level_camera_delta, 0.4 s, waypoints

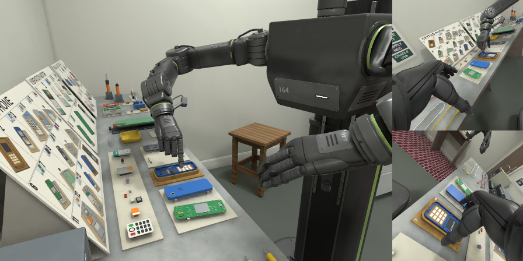R -67 305 637, 0 100 -1, 37 -1 -93, 60, tips 12 -10 103, 13 89 104, 5 37 66, -8 34 55, -18 33 49. L 151 217 363, -13 91 40, 97 21 -14, 81, tips 13 10 103, 18 -89 104, 3 -90 105, -11 -90 102, -24 -88 86. Base. Camera 353, -1 34 94, 100 3 0

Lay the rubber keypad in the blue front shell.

R495500480500500500482t500515493i500489498m500500497r500500500l500500500 L500500501 B500500500
